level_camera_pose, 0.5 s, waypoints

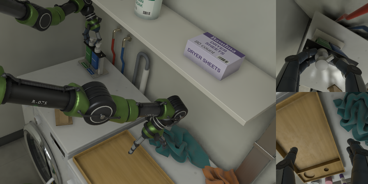R 189 949 703, 0 100 0, 93 0 36, 126, tips 0 -75 146, 12 74 147, -12 74 147. L -129 917 1387, 0 100 0, 86 0 -51, 26, tips 0 23 145, 12 -20 146, -12 -20 146. Base. Camera 1086, 10 67 73, 99 -15 0
R547737426500600500593500536126t500500500i500500500m500500500 L468729597500600500586500449026t500500500i500500500m500500500 B500500500

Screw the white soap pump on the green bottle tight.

R547737425 L468729597499600499592501538038t500507500i500493500m500493500
